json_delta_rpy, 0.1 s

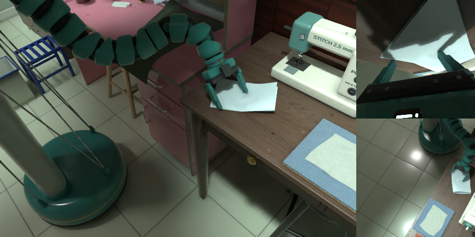R 500 -665 777, -9 -64 -76, 99 -12 -1, 109. Camera -73 -1095 1488, 40 52 -75, 72 -68 -9

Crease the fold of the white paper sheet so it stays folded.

{"arm": {"position": {"x": -0.2, "y": 0.0, "z": -0.7}, "rotation": {"roll": -0.1, "pitch": -0.6, "yaw": 0.0}, "grip": 0.95}}
